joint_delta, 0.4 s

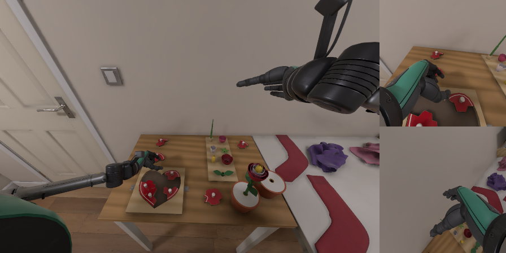R joints 83 49 -61 130 -147 83 -36, 517 -64 457, 63 67 -39, 71 -70 -6, 96, tips 15 -12 123, 21 106 124, 4 106 125, -13 107 122, -28 104 102. L joints -10 76 -25 122 -2 -30 130, 439 269 65, 36 -55 -75, -84 -54 -1, 23, tips 15 -20 124, 15 -73 125, 6 -44 74, -10 -40 66, -22 -39 59. Torso joints 310. Camera 113 23 580, 76 21 -61, 26 -97 -2

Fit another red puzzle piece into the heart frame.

R499501500501499499500500 L617411473408586400437501t500500500i500500500m500500500r500500500l501500500
